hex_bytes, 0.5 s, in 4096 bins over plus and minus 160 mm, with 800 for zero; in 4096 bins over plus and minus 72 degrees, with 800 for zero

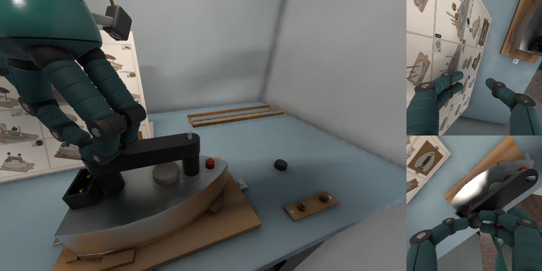R -118 91 118, 0 100 -1, 94 0 -34, 15, tips 0 -17 129, 12 15 131, -12 16 131. L -291 33 242, -1 100 0, 49 1 -87, 40, tips 0 30 146, 12 -27 146, -12 -28 147. Base. Head -8 32. Camera 225, 0 53 85, 100 0 0

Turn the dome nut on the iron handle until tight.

8098028007FA806AF7FF2800800800800800800800800800800800800800800800ADC800800800800800800800800800800800800800800
